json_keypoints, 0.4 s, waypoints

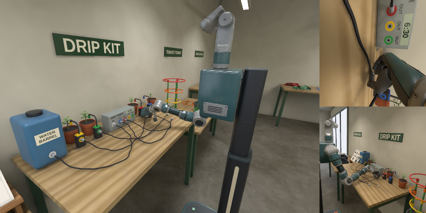R 638 -212 10, 35 -63 -70, 87 50 -1, 7, tips 17 31 106, 18 62 108, 7 43 74, -10 40 66, -22 39 59. Base. Camera -80 774 513, 48 -82 -31, -86 -52 2
{"arm": {"points": [596.2, -136.5, 93.7, 626.7, -218.3, 10.2, 649.7, -205.1, 9.9], "thumb": [17.3, 31.4, 106.4], "index": [17.8, 62.4, 107.7], "middle": [6.5, 43.4, 73.9], "ring": [-10.1, 40.0, 65.8], "little": [-21.7, 39.1, 59.4]}, "base": [0.0, 0.0, 0.000]}

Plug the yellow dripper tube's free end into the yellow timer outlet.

{"arm": {"points": [595.5, -136.2, 82.7, 625.5, -218.3, -0.7, 649.5, -204.5, -1.0], "thumb": [17.1, 31.0, 106.6], "index": [17.4, 62.6, 107.8], "middle": [6.4, 43.4, 73.7], "ring": [-10.1, 40.0, 66.0], "little": [-21.5, 39.1, 59.5]}}
